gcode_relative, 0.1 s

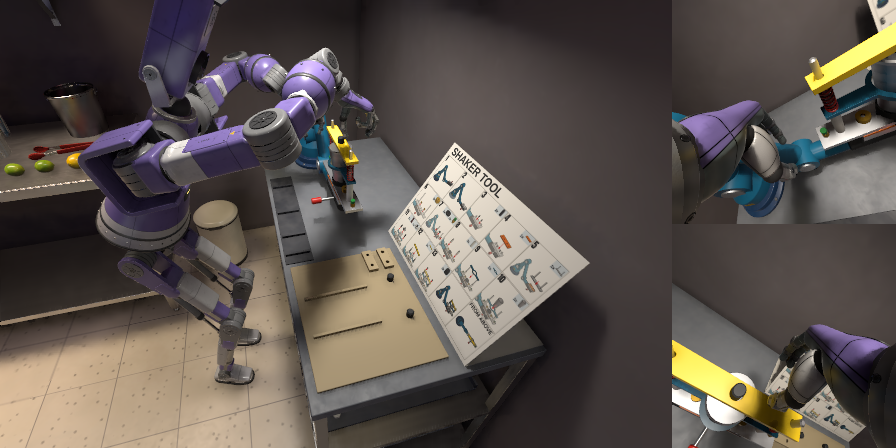R 550 89 345, 0 0 -100, 97 26 0, 53, tips 15 12 125, 23 83 126, 7 78 125, -10 40 66. L 404 301 246, 0 0 -100, -91 -41 0, 22, tips 15 -21 124, 15 -72 126, 6 -43 74, -10 -40 66. Base. Camera 490 -841 796, 0 76 -65, 100 0 -1

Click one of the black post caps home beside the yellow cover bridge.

T1 G91 G1 X0.0 Y0.0 Z0.0 A0.0 B0.0 C0.0 S63.7
T1 M100 (thumb) -0.1 -8.3 -1.8
T1 M100 (index) -2.3 5.3 -1.7
T1 M100 (middle) 0.8 -7.5 -19.9
T2 G91 G1 X0.0 Y0.0 Z0.0 A0.0 B0.0 C0.0 S22.1
